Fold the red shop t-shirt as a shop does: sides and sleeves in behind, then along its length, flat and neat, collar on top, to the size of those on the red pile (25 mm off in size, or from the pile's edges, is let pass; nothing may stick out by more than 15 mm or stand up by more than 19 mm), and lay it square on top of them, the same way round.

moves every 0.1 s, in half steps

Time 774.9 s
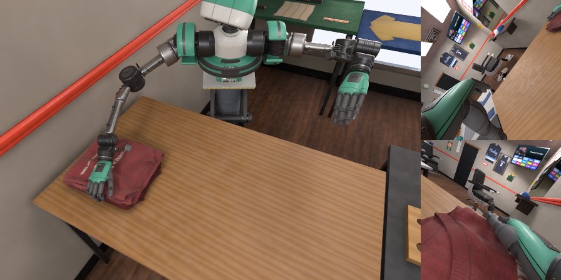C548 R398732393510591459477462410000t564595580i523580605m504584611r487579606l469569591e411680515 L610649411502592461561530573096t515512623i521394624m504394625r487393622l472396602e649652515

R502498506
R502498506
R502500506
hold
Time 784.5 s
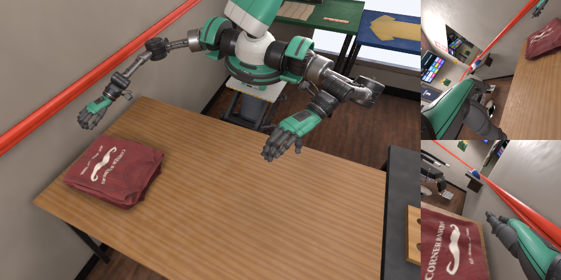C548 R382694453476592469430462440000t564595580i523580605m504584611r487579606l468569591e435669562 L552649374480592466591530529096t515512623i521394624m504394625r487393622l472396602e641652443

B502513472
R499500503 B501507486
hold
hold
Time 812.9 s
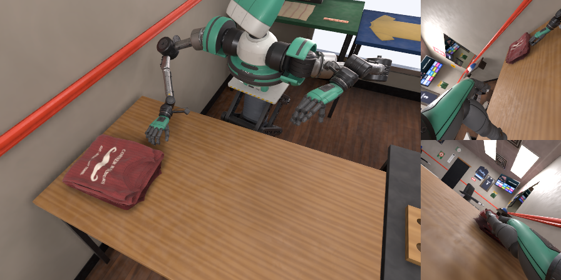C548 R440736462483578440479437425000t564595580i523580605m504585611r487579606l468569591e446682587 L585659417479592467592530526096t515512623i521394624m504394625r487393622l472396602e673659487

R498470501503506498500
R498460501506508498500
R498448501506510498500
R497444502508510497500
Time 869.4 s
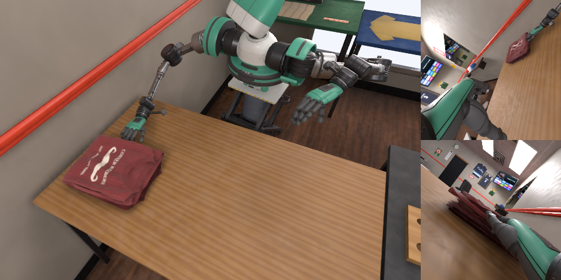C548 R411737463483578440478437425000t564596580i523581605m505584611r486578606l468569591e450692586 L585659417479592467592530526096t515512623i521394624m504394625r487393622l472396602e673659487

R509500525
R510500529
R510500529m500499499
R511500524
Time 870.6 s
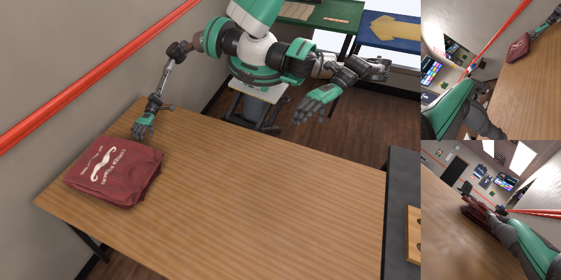C548 R422737469483578440479437425000t564596580i523581605m505584611r486578606l468569591e456694595 L585659417479592467592530526096t515512623i521394624m504394625r487393622l472396602e673659487

R526500492
R523500492
R514500496
R506498498
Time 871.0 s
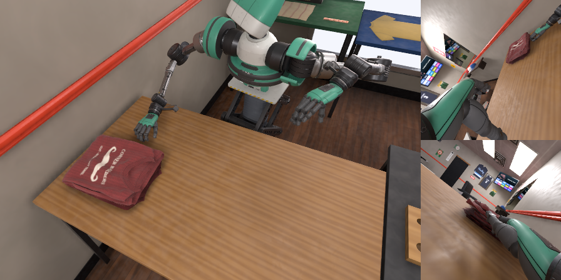C548 R426737468483578440479438425000t564596580i523581605m505584611r486578606l468569591e457696596 L585659417479592467592530526096t515512623i521394624m504394625r487393622l472396602e673659487

hold
hold
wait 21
R496500501
R494500502
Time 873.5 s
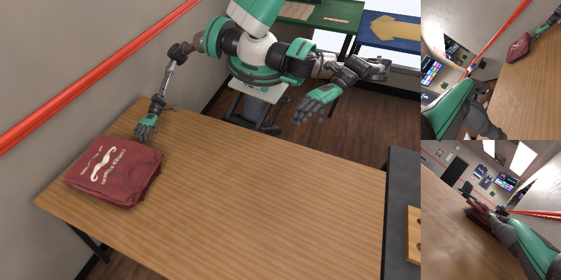C548 R425737468483578440479438425000t564596580i523581605m505584611r486578606l468569591e457696596 L585659417479592467592530526096t515512623i521394624m504394625r487393622l472396602e673659487

R491500501
R488498501
R487498499
R487500499
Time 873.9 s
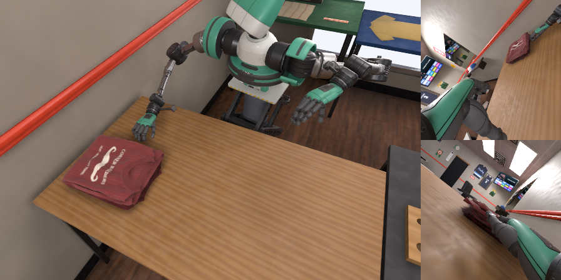C548 R423737468483578440479438425000t564596580i523581605m505584611r486578606l468569591e456695595 L585659417479592467592530526096t515512623i521394624m504394625r487393622l472396602e673659487

R489500498
R489498498
R492500496
R494500494
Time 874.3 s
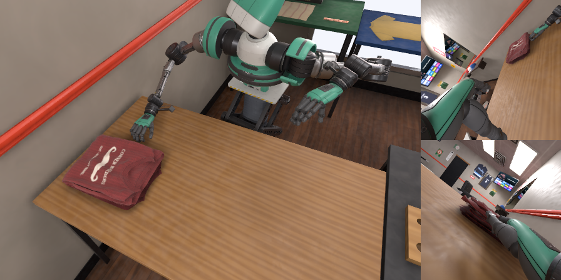C548 R421737467483578440479438425000t564596580i523581605m505584611r486578606l468569591e455695594 L585659417479592467592530526096t515512623i521394624m504394625r487393622l472396602e673659487

R494498492
R494500492
R495500489
R495500489
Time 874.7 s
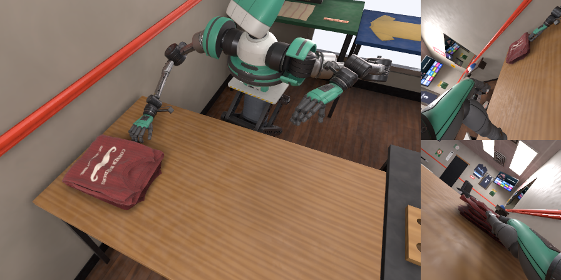C548 R420737465483578440479438425000t564596580i523581605m505584611r486578606l468569591e454695592 L585659417479592467592530526096t515512623i521394624m504394625r487393622l472396602e673659487

R495498489
R495498489
R495500489
R494500487
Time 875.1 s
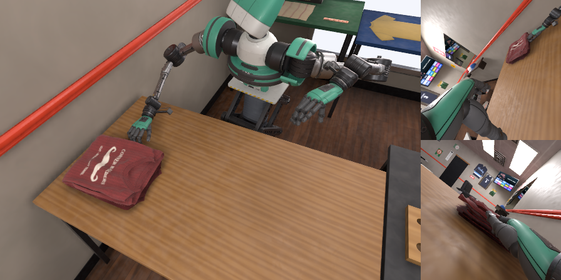C548 R418737463483578440479438425000t564596580i523581605m505584611r486578606l468569591e453695589 L585659417479592467592530526096t515512623i521394624m504394625r487393622l472396602e673659487

R497500488
R497498488
R496500491
R496498491
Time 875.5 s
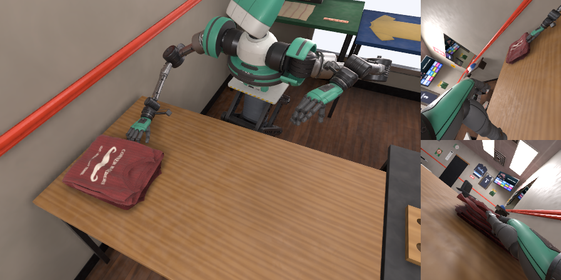C548 R418737461483578440479437425000t564596580i523581605m505584611r486578606l468569591e452695587 L585659417479592467592530526096t515512623i521394624m504394625r487393622l472396602e673659487

hold
hold
Rm500501501
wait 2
R506500513m501500500
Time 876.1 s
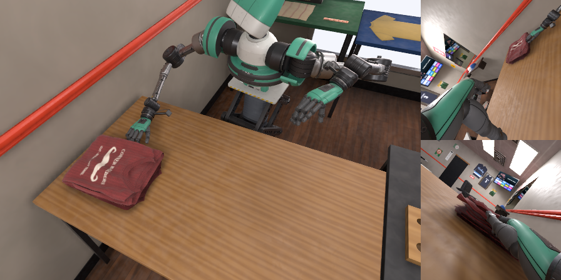C548 R418736460483578440479437425000t564596580i523581605m505584611r486578606l468569591e452695586 L585659417479592467592530526096t515512623i521394624m504394625r487393622l472396602e673659487

R512500528
R514498536
R512496536
R508494526m499500500
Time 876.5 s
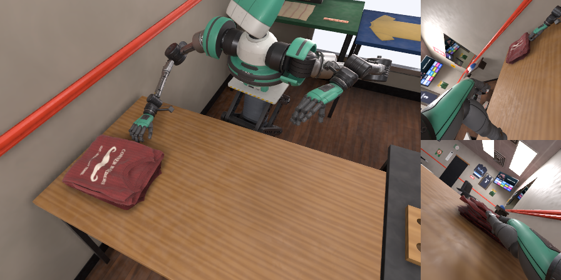C548 R420736467483578440479437425000t564596580i523581605m505584611r486578606l468569591e454694593 L585659417479592467592530526096t515512623i521394624m504394625r487393622l472396602e673659487

R505492516
R504478509502502499500
R502462506503506498500
R499446503503508498500
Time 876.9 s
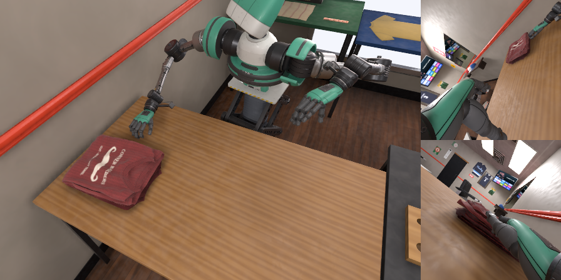C548 R421731469482579441476439425000t564596580i523581605m504584611r486578606l468569591e454691596 L585659417479592467592530526096t515512623i521394624m504394625r487393622l472396602e673659487

R497436502506508498500
R496436501506508498500
R496444501508508497500
R496456498506508498500
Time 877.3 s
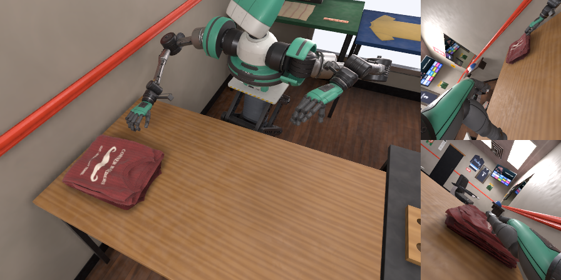C548 R420718470480582447471443423000t564596580i523581605m504584611r486578606l468569591e450681597 L585659417479592467592530526096t515512623i521394624m504394625r487393622l472396602e673659487

R494466494506506498500
R493470486505504497500
R488470479505504497500
R485472474504504499500
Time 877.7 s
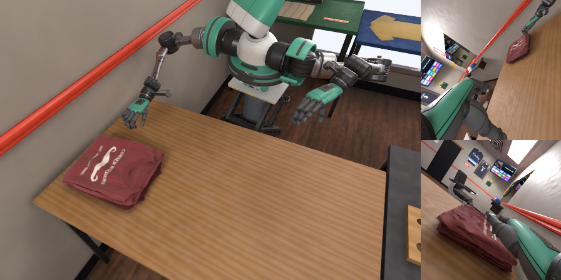C548 R418712467479584451467446422000t564596580i523581605m504584611r486578606l468569591e447678594 L585659417479592467592530526096t515512623i521394624m504394625r487393622l472396602e673659487

R483474468504504499500
R480476463505504497500
R480476458505504497500
R478480452504504499500
